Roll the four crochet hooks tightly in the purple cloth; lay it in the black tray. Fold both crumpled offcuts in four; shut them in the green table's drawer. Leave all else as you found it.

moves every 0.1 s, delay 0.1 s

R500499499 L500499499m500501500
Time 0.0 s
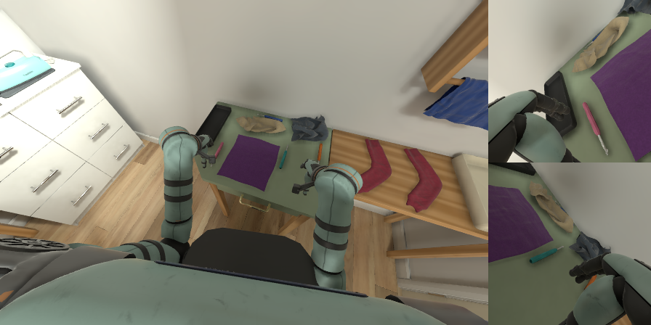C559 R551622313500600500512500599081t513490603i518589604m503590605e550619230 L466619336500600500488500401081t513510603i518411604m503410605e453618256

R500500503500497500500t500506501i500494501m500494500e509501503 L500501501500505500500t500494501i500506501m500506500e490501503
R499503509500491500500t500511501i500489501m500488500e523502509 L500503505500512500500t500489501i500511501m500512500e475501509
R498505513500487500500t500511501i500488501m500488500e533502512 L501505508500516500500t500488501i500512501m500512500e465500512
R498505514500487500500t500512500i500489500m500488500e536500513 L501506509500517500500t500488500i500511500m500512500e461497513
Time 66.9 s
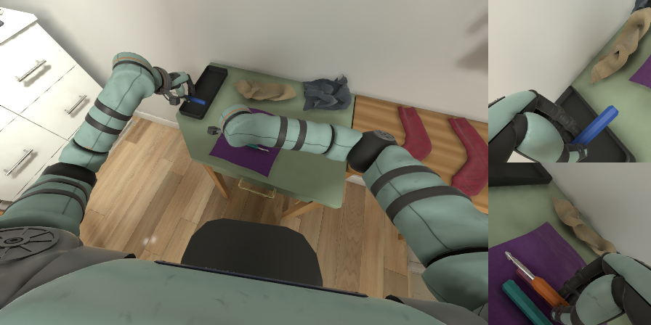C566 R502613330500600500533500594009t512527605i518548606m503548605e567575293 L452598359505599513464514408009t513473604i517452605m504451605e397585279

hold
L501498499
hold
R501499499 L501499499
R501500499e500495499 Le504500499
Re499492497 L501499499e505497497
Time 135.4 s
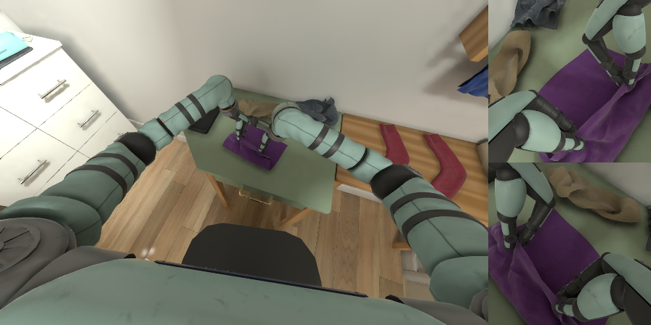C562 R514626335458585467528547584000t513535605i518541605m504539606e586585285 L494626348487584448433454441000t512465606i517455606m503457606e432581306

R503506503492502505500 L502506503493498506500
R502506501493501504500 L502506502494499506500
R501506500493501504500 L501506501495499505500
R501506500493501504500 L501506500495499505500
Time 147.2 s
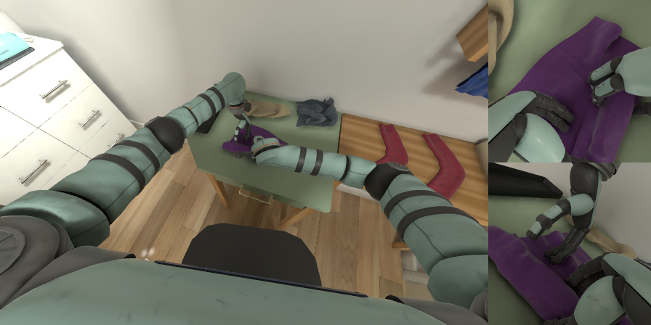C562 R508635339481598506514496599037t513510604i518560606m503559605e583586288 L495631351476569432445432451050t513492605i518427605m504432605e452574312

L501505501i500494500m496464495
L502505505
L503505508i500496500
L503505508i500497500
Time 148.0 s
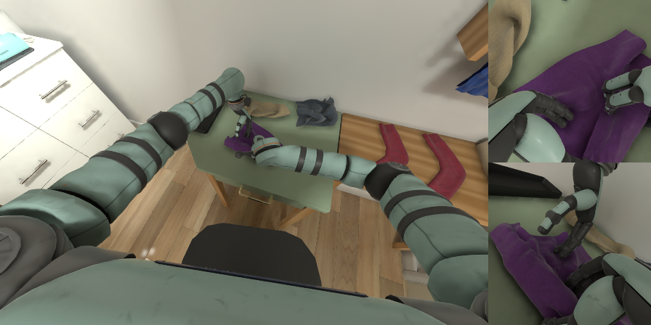C562 R508635339480598507514496599036t515511604i518561606m503559605e582585287 L496629355484571431447435445058t513492605i518424605m504420605e454571312

L491487500505483493500i500505500m496481496
L493485499505483493500
L494486498507485492500i500502500m501511503
L495490493510490492500i500501500m503523504
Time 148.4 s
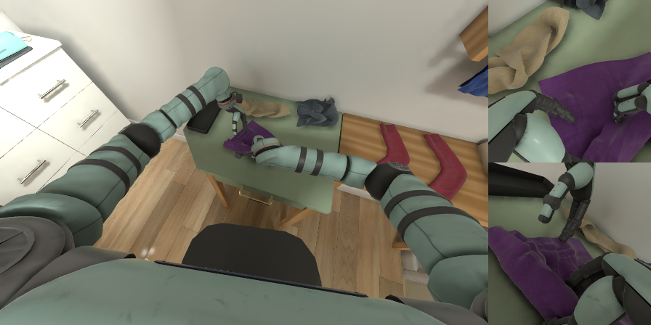C562 R508635338481598506514496599036t514511604i518560606m503559605e583585286 L493624355508577437456446428066t513492605i518428605m500399601e435577308

L496493489511495492500m503523503
L497494488512498492500m502519501
L497495488513498493500
L497495488513498493500e481518478
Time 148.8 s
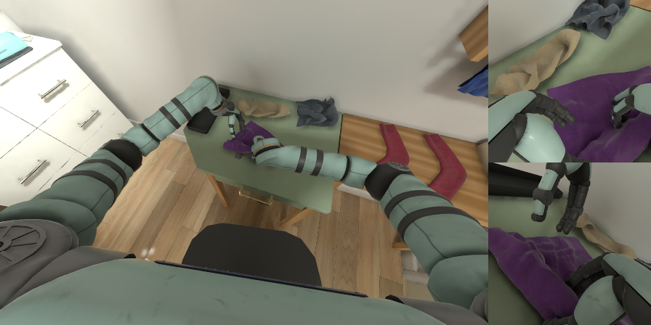C562 R508635338481598506514496599036t514511604i518560606m503559605e583585286 L492622352522586453457466417052t513492605i518429605m503426605e422584301

L497495487513498492500
L497495487513498492500
L498496489511499494500
L499497494506499497500
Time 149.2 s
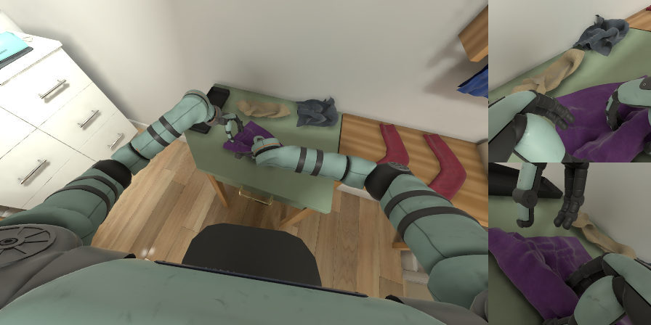C562 R508635338481598506514497599036t514511604i518560606m503559605e583585286 L491620347533590472457488410051t513492605i518429605m503429605e413591291

L500499498
hold
hold
hold
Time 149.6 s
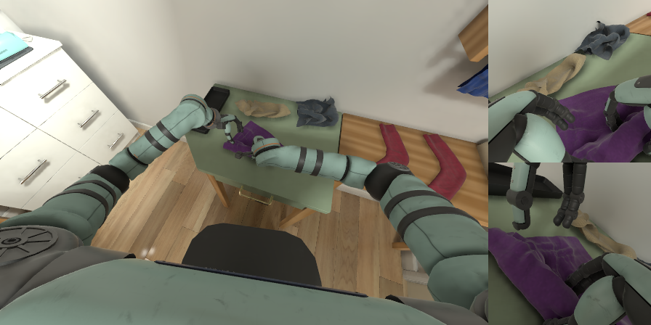C562 R508635338481598506514497599036t514511604i518560606m503559605e583585286 L491620347534591475458492410051t513492605i518429605m503429605e412593288

hold
L501499500
hold
hold
hold
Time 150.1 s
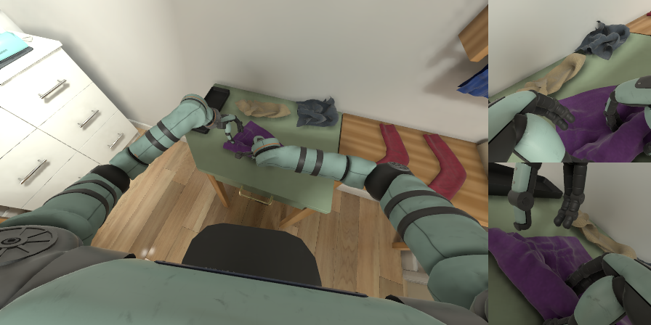C562 R508635338481598506514497599036t514511604i518560606m503559605e583585286 L491620347534591475458491410051t513492605i518429605m503429605e412593288

hold
hold
hold
hold
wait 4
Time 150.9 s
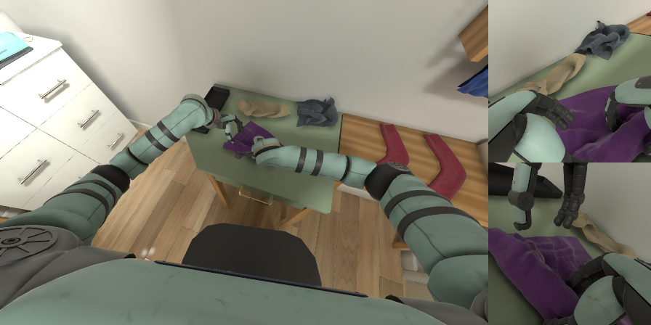C562 R508635338481598506514497599036t514511604i518560606m503559605e583585286 L491620347534591475458491410051t513492605i518429605m503429605e412593288

hold
hold
hold
hold
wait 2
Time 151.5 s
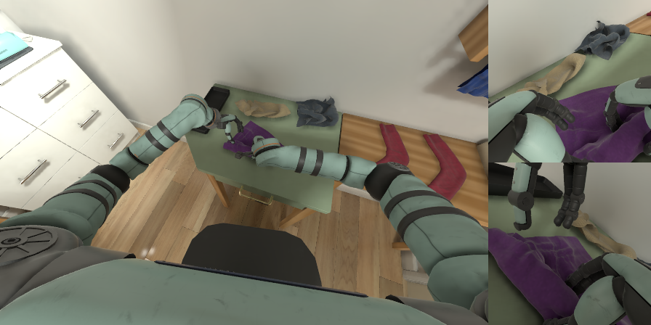C562 R508635338481598506514497599036t514511604i518560606m503559605e583585286 L491620347534591475458491410051t513492605i518429605m503429605e412593288

hold
hold
hold
hold
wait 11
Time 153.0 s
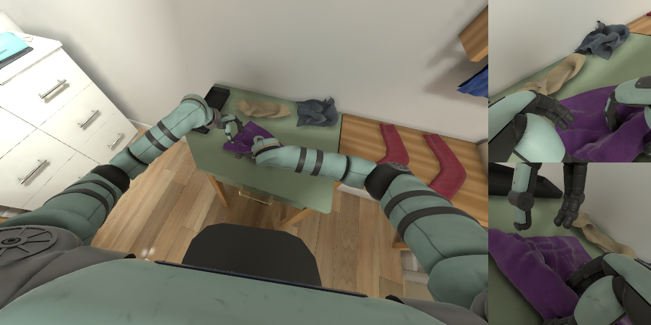C562 R508635338481598506514496599036t514511604i518560606m503559605e583585286 L491620347534591475458491410051t513492605i518429605m503429605e412593288

hold
hold
hold
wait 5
R500499499494500502500
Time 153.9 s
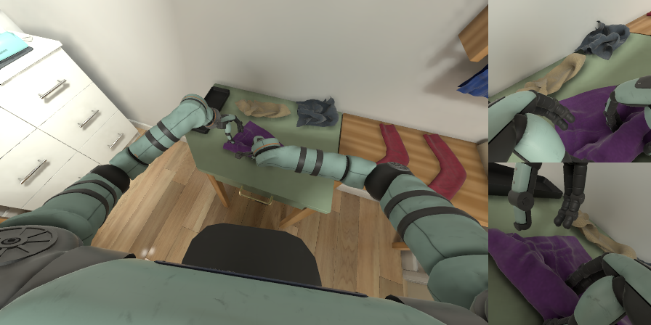C562 R508635338481598506514496599036t514511604i518560606m503559605e583585286 L491620347534591475458491410051t513492605i518429605m503429605e412593288

R500497499488500504500
R501497500486500505500
R501497500485500505500
R501496499485500504500
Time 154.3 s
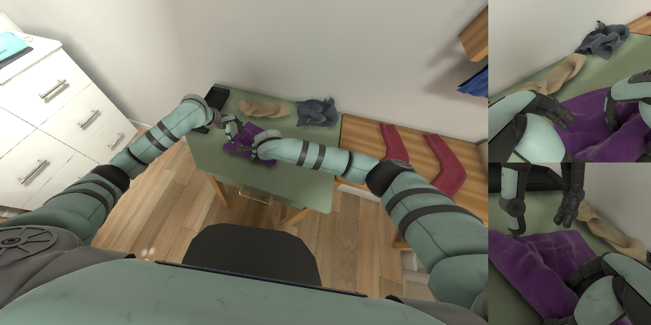C562 R508635338476597492514511598036t514511604i518560606m503559605e583583288 L491620347534591475458491410051t513492605i518429605m503429605e412593288

R501496499486500504500
R500497500486500505500
R500497500486500505500
R501497500486500505500
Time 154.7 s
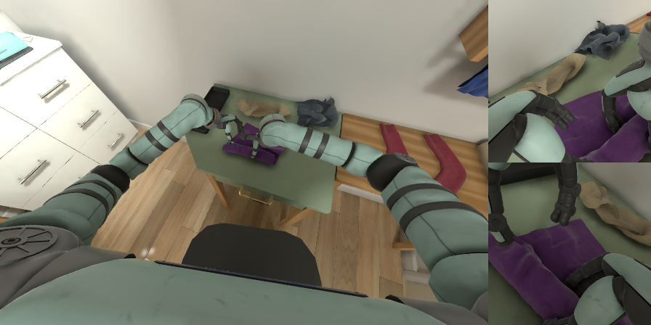C562 R508634337470591471512533593036t513511604i518559606m503559605e583580290 L491620347534591475458491410051t513492605i518429605m503429605e412593288

R501497500486500504500
R501497500486500504500
R501497500486500505500
R501498501486501505500t500506500i500496499
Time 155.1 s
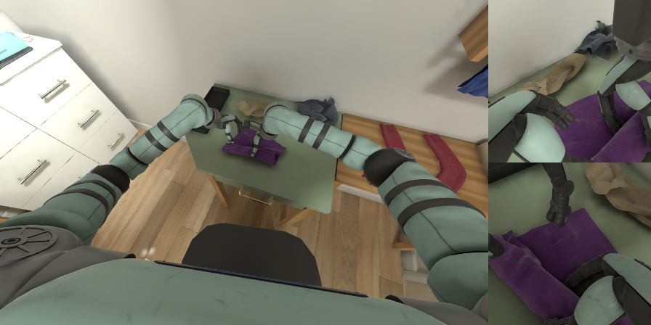C562 R508633337465581452510554584036t513511604i518559606m503559605e580578292 L491620347534591475458491410051t513492605i518429605m503429605e412593288

R500498500486500504500
R501498500487500504500t500504500i500498500m500497500
R501498500488500504500t500503500i500498500
R501499499492500503500t499504500i500497500m500496500
